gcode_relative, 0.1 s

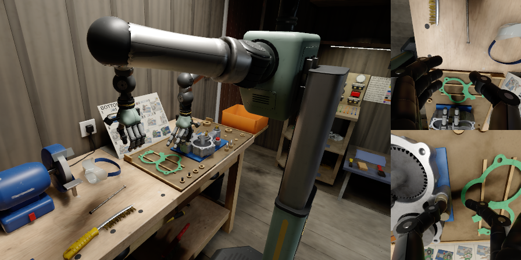R 449 38 117, 0 -1 -100, -1 100 -1, 29, tips 0 -24 145, 23 102 129, 0 23 146, -23 103 129. L 451 371 232, -1 0 -100, 100 -1 -1, 42, tips 0 31 144, 23 -30 146, 0 -29 146, -23 -29 146. Base. Camera -198 833 632, 54 -74 -40, -80 -60 4

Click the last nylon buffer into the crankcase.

T1 G91 G1 X-0.1 Y0.1 Z-2.4 A0.0 B0.0 C0.0 S28.7
T2 G91 G1 X0.0 Y0.0 Z0.0 A0.0 B0.0 C0.0 S42.1
